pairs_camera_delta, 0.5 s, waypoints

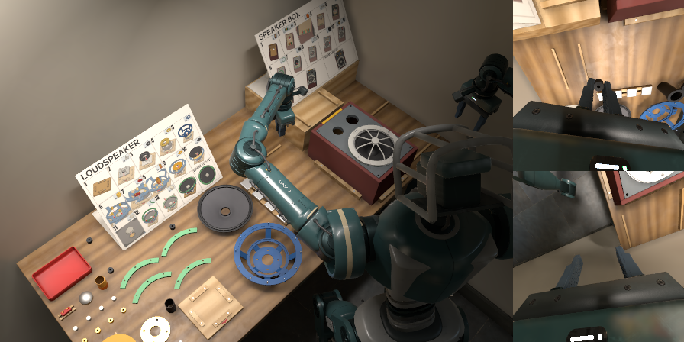R 640 -152 1489, 2 59 80, -55 -67 50, 62. L 79 -137 1632, 1 58 81, 36 76 -55, 16. Base. Camera 1430, 0 -59 -81

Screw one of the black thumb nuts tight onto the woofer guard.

R: position x=+0 y=+0 z=+0 | L: position x=+199 y=-18 z=+12 rotation rx=+0.1 ry=+0.2 rz=-0.1 grip=-16 | base forward=+0 left=+0 turn_left=+0.0
